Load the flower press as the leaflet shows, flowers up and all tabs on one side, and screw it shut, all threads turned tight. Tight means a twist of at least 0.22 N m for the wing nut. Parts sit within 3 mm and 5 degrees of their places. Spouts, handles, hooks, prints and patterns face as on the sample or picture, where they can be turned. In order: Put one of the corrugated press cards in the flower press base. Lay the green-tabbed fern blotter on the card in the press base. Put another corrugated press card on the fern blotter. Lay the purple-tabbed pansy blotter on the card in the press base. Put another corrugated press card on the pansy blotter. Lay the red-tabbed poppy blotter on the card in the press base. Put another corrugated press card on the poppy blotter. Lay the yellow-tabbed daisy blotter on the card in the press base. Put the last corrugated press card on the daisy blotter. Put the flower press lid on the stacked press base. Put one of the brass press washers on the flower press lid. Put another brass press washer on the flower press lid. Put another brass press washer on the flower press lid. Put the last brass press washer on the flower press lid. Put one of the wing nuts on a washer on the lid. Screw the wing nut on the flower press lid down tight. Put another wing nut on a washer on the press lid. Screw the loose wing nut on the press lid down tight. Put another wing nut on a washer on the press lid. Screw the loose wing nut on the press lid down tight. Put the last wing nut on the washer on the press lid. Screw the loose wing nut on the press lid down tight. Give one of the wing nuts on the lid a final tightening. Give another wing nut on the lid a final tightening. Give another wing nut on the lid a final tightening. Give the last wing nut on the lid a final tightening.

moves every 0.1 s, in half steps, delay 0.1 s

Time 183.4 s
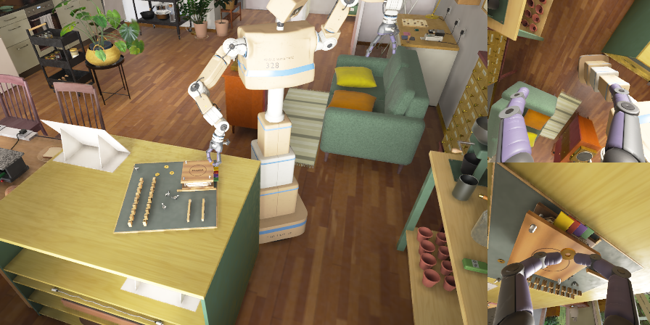C539 R449784596475595481561501421017t500482630i500515631e432703650 L665658661499600500403499475126t500575646i500426647e623598701

B476457529
B474455530
B473453532
B473452532
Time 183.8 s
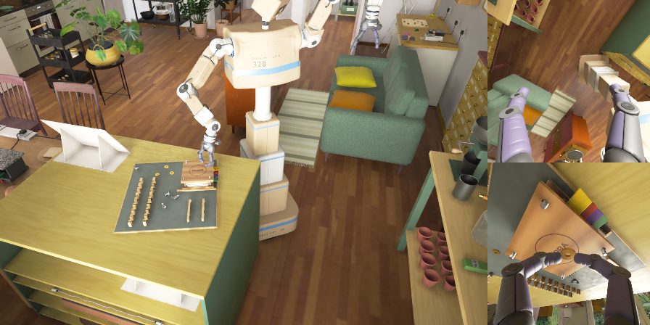C539 R438784595477595479567500426017t500482630i500515631e419703646 L648657676500600500405500467126t500575646i500426647e606598712

B474452532
B475454530
B476459527
B479464524
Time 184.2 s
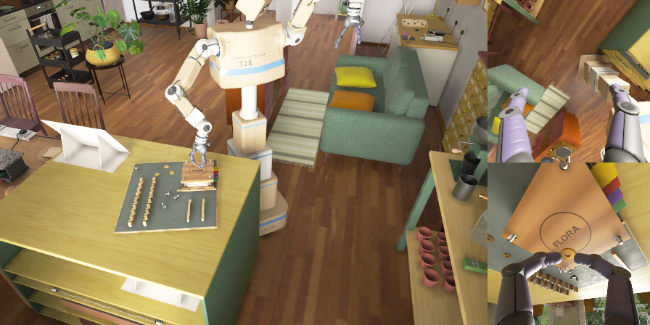C539 R428784591479595477573500432017t500482630i500515631e404703641 L630657691500600500409500459126t500575646i500426647e585598723

B483471520
B488479515
B492486509
hold
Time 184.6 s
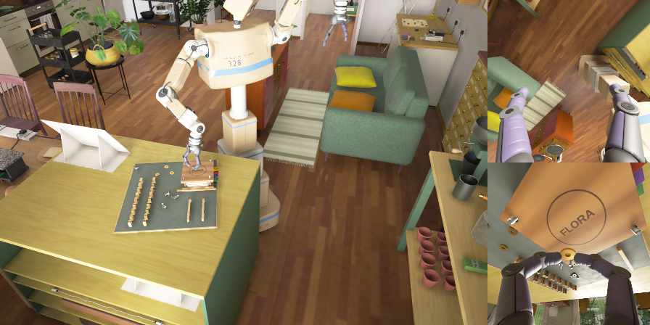C539 R422784589480595476577500437017t500482630i500515631e395703637 L617657701500600500411500454126t500575646i500426647e571598730

hold
hold
hold
hold
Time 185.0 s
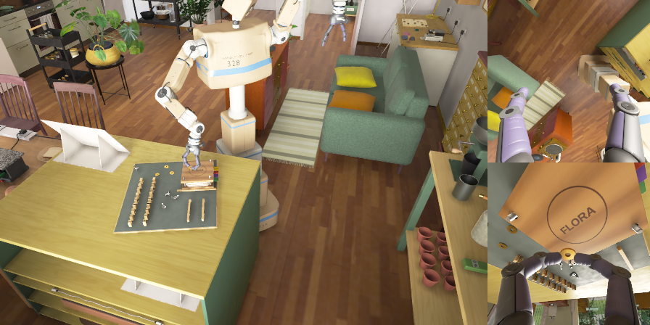C539 R422784588480595476578500437017t500482630i500515631e394703636 L616658701499600500412500453126t500575646i500426647e569598730

Ri500496498
hold
hold
hold
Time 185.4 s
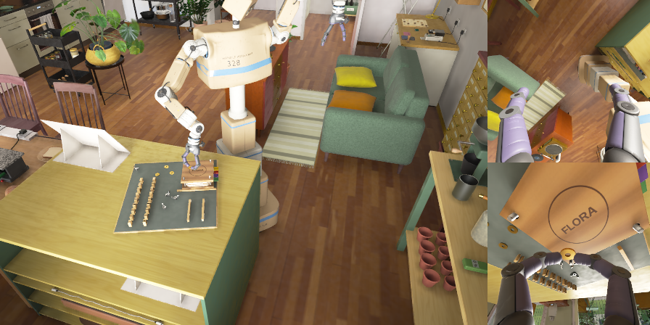C539 R421784588480595476578500437017t500482630i500515631e394703636 L616657701500600500412500453126t500575646i500426647e568598730

R518494520500480500500
R537494540500456500500
R557494561500434500500
R570494571500420500500
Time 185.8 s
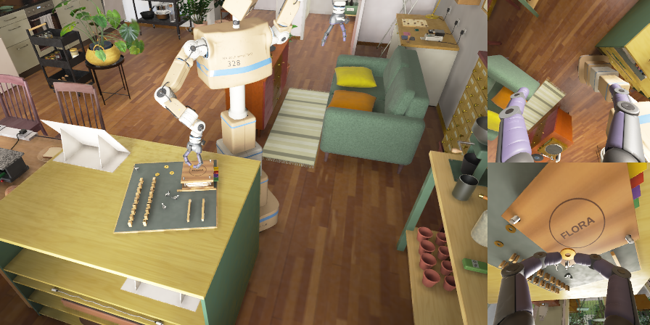C539 R425784592484595473586500449017t500482630i500515631e392704638 L616657701500600500412500453126t500575646i500426647e569598730

R578496576500412500500
R576496572501416498500i500495497
R559496558501432498500t500503499i500494497
R542496543501450498500
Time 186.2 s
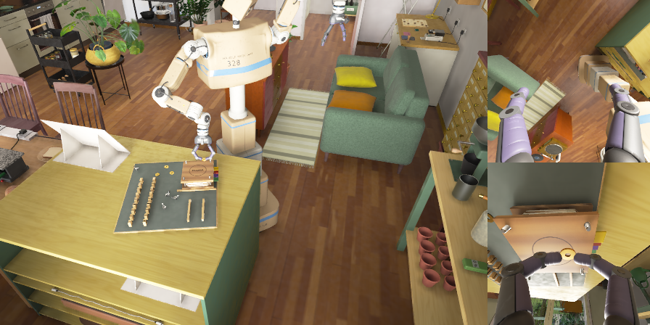C539 R440783606501595469600500504017t500482630i500515631e388705641 L616657702500600500412500453126t500575646i500426647e569598730

R521498524500474500500
R508498510500490500500t500503499i500496498 L498498503
R502496504501498498500
R499496502
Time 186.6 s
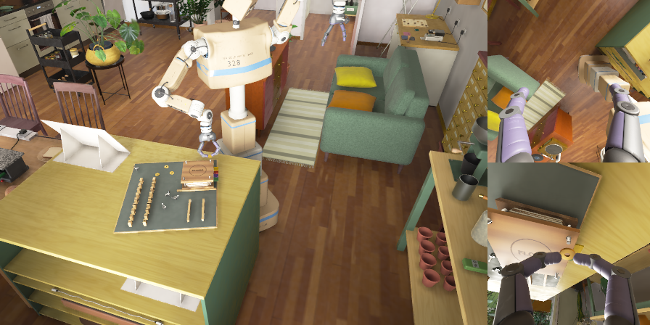C539 R446783612508595470596501528016t500482631i500514630e387705642 L616657701500600500412500453126t500575646i500426647e569598730

hold
R499500502
R500510500498500503500
R502520501498500508500
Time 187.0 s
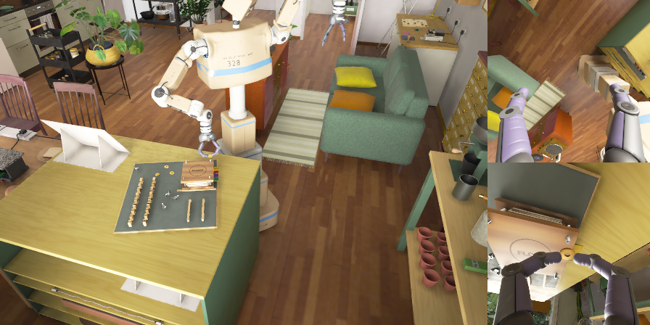C539 R446783611509595470596500528016t500482631i500514630e387705642 L616657701500600500412500453126t500575646i500426647e569598730

R501524503498500508500
R499520502499500506500
R499510502498500503500
hold
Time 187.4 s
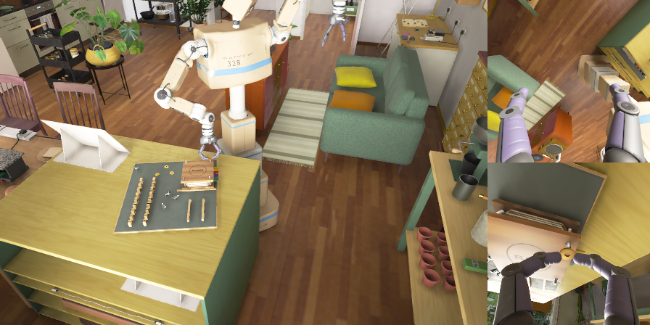C539 R446788611504595469596504528016t500482631i500514630e390708642 L616657701500600500412500453126t500575646i500426647e569598730

hold
hold
R501498503
R501500503
R500504504
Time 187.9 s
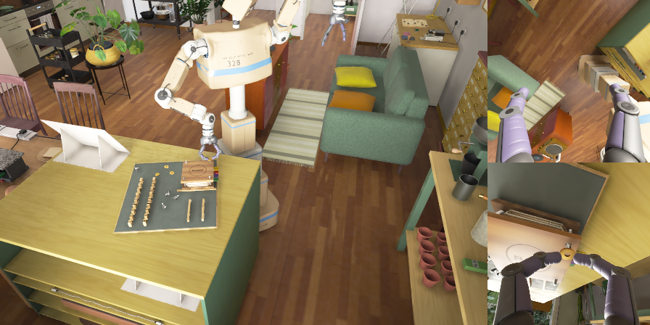C539 R446788611504595469596505528016t500482631i500514630e390708642 L616657701500600500412500453126t500575646i500426647e569598730

R500506504
R501506503t500503498i500497499
R500506500
R499506502
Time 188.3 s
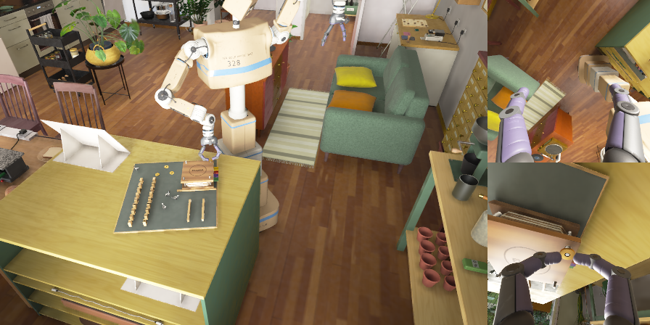C539 R447790612504595469596505528016t500482631i500514630e390708643 L616657701500600500412500453126t500575646i500426647e569598730

R499506502
R501508503
R501506503
R501502503
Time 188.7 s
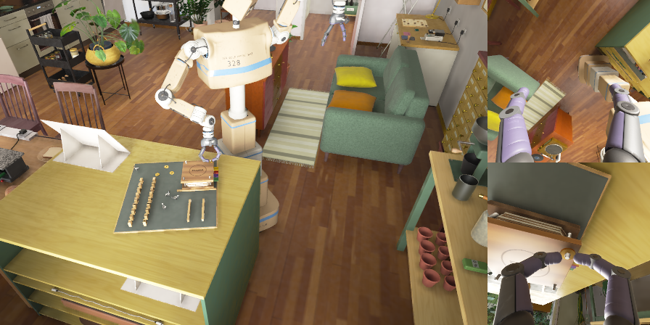C539 R447792611504595469596505528016t500482630i500515631e390709643 L616657701500600500412500453126t500575646i500426647e569598730

hold
hold
R499498502t500501499i500498499
Rt500501500i500499500
Rt500498500i500502500
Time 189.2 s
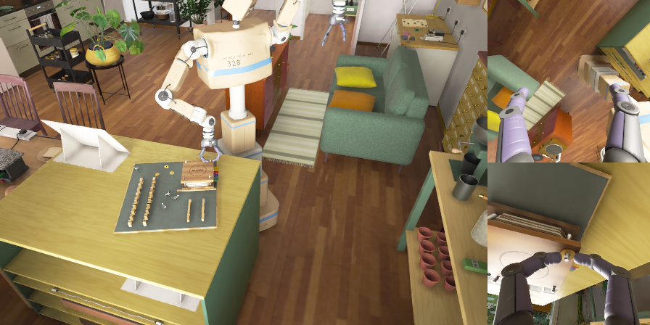C539 R447793611504595469596505528016t500482630i500515631e390709643 L616657701500600500412500453126t500575646i500426647e569598730

Rt500495500i500505500
Rt500491500i500512500
Rt500494500
Ri500509500
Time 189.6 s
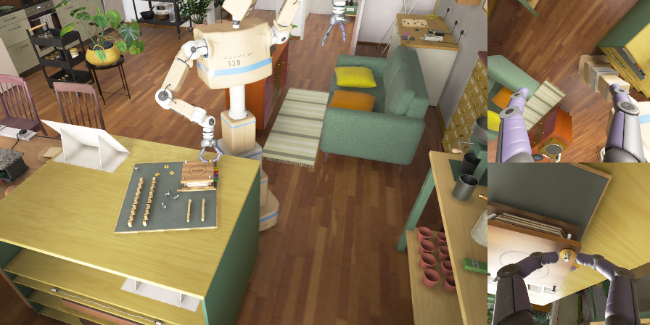C539 R447793611504595469596505528029t500476631i500521630e390709643 L616657701500600500412500453126t500575646i500426647e569598730

Ri500504500
Ri500501500
Ri500499500
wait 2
R498484503500502500500i500499500
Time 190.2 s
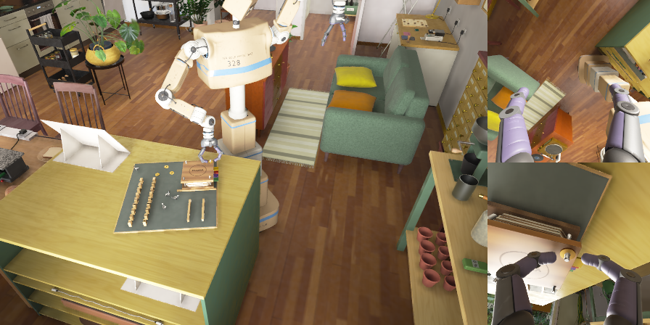C539 R447793611504595469596505528036t500474630i500526631e390709643 L616657701500600500412500453126t500575646i500426647e569598730

R495458504502504501500
R471448506509520501500e502480480
R432460509518544501500e490462473
R401478511527564502500e471444474
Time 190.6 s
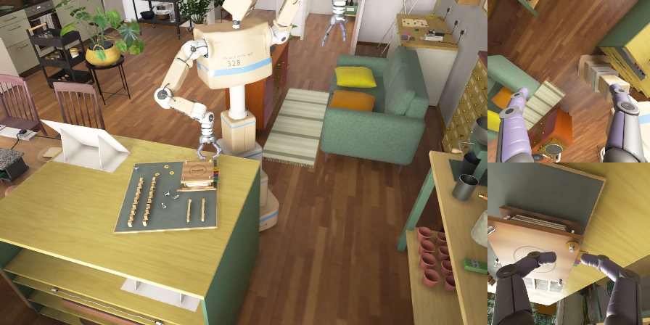C539 R443786612501596472598504519035t500474630i500525631e390707642 L616657701500600500412500453126t500575646i500426647e569598730

R388492513532572498500e458430480
R385498514532574493500e445428495
R384500516531574490500
R384500516529574487500
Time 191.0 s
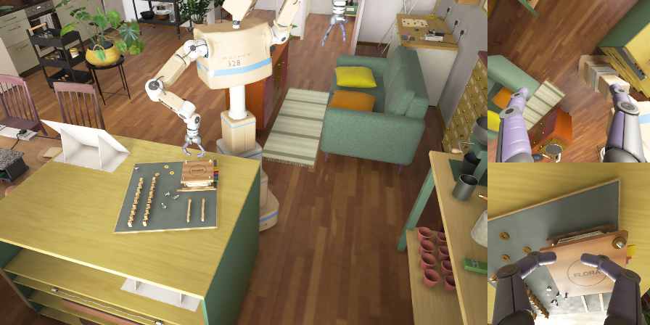C539 R420785615495600494595503470035t500474630i500525631e381694638 L616657701500600500412500453126t500575646i500426647e569598730

R385500518526572483500
R383500517522574478500
R385502518520574474500
R395516517517568475500
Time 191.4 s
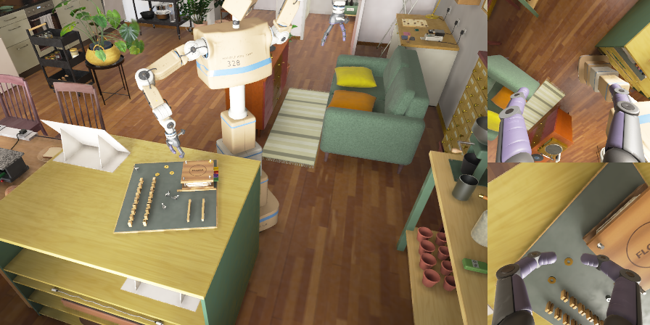C539 R397786619510599511567501426035t500474630i500525631e369683645 L616657701500600500412500453126t500575646i500426647e569598730

R409540516510558478500
R432556513507542483500
R466554510502520492500
R491540504499506497500
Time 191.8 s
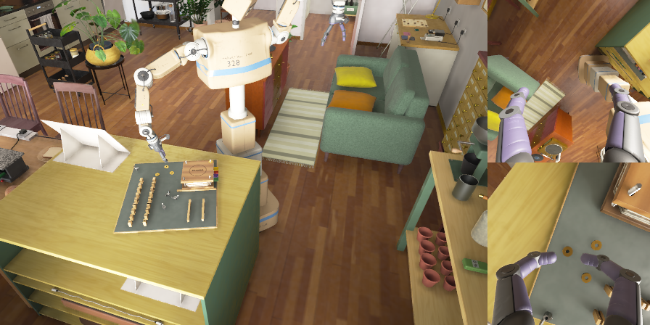C539 R380794621529595512537501407035t500474630i500525631e365684650 L616657701500600500412500453126t500575646i500426647e569598730

hold
R502502504
hold
hold
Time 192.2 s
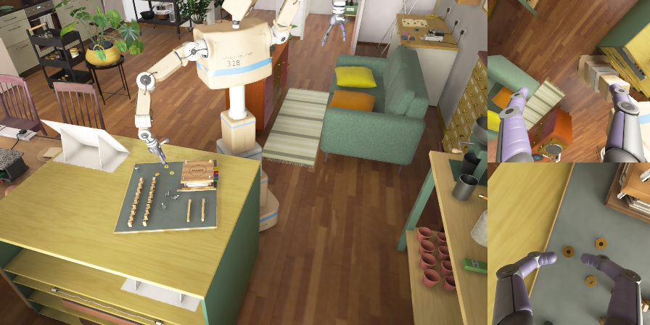C539 R380799621529595512536500407035t500474630i500525631e368689650 L616657701500600500412500453126t500575646i500426647e569598730

R501512503499502502500
R501528503
R502536504497502501500
R502532504
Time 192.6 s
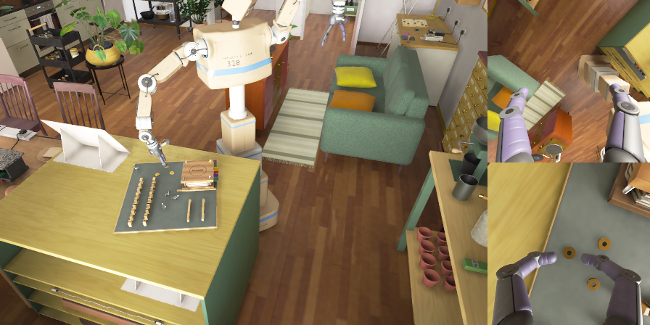C539 R380803621529595511535500406035t500474630i500525631e369692649 L616657701500600500412500453126t500575646i500426647e569598730

R501528503
R501522503
R501512503
hold
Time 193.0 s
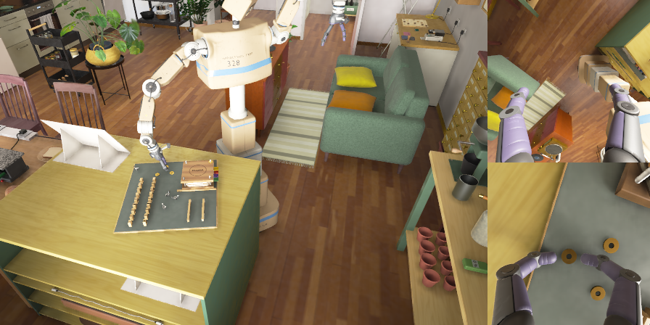C539 R380809622529595510534500406035t500474630i500525631e373698649 L616657701500600500412500453126t500575646i500426647e569598730

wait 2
Rt500504500i500495500
R501498503
Rt500504500
Rt500503500i500495500
